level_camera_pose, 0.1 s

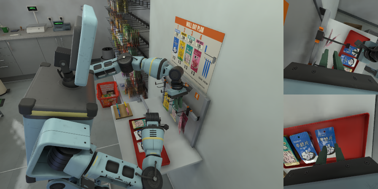R 58 804 589, 1 100 3, 28 2 -96, 25. L 221 601 689, 15 96 -24, -91 3 -41, 17. Base. Camera 1674, 0 59 80, 100 0 0
R515701397501600503528502404025 L555650422515596476409503459017 B500500500

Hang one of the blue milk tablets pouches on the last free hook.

R514702397500600500527500404025
